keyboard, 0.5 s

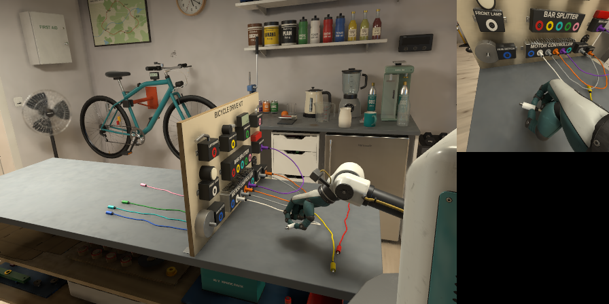R 163 499 849, -42 87 -26, -49 2 87, 2, tips 18 34 106, 19 57 108, 7 45 63, -10 43 56, -22 42 51. Base. Camera 560, -2 29 96, 100 5 0

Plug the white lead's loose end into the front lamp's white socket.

> a38 r45 w5 k2 e19 x1 thumb 0 1 -1 index 0 -1 -1
